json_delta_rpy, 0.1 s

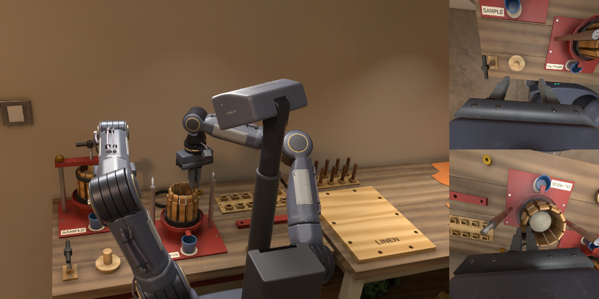R 446 25 177, -5 -1 -100, -25 97 0, 7. L 331 285 212, 0 0 -100, -1 -100 0, 62. Base. Camera -809 387 988, 83 -30 -46, -31 -95 7

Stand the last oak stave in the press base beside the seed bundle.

{"right": {"position": {"x": -1.1, "y": -0.4, "z": -1.7}, "rotation": {"roll": 0.1, "pitch": -0.3, "yaw": 0.0}, "grip": 0.00}}
